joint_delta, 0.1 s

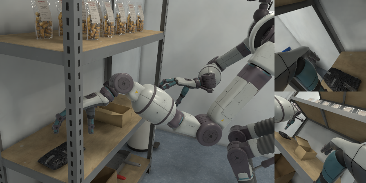R joints 80 39 -90 134 -31 -67 80, 566 83 125, 57 30 -77, 68 36 64, 119, tips 21 -14 152, 30 130 154, 6 130 154. L joints 61 13 28 96 -21 -71 22, 778 675 142, 20 26 -94, -53 -78 -33, 119, tips 21 14 152, 30 -130 153, 5 -131 155. Torso joints 267. Camera 274 1335 601, 34 -88 -34, -92 -39 7

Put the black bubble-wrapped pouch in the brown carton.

R500500500499500501501500t500500500i500500500m500500500 L566496470393368449654500t500500500i500500500m500500500
